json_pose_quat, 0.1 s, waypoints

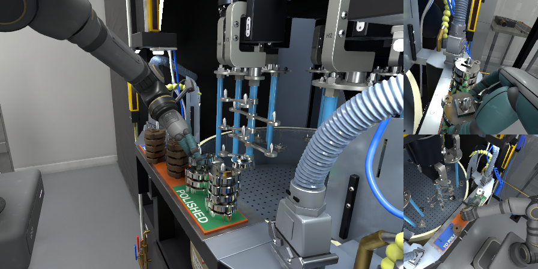R 503 -76 959, 51 -19 -84, -34 -94 1, 32, tips 12 8 104, 13 67 105, 5 37 53. Base. Camera 283 -549 1163, 41 86 -29, 90 -43 1
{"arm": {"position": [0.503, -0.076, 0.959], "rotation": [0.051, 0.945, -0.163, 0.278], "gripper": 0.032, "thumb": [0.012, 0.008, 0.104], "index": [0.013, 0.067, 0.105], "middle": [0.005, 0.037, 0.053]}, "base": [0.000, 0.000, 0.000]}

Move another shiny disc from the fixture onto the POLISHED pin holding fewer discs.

{"arm": {"position": [0.503, -0.075, 0.944], "rotation": [0.047, 0.945, -0.158, 0.281], "gripper": 0.017, "thumb": [0.014, 0.027, 0.102], "index": [0.015, 0.047, 0.101], "middle": [0.005, 0.037, 0.054]}}
